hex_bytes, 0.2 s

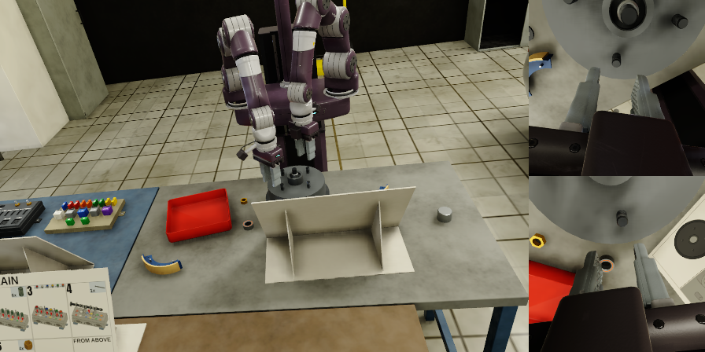R -87 755 1119, -1 100 -1, 67 0 -74, 36. L 36 730 1215, 0 100 0, -67 0 74, 36. Base. Camera 1773, -8 55 83, 99 15 0

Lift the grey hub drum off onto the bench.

9088657238008008009DD7FE7FC8018008008009E4800800800
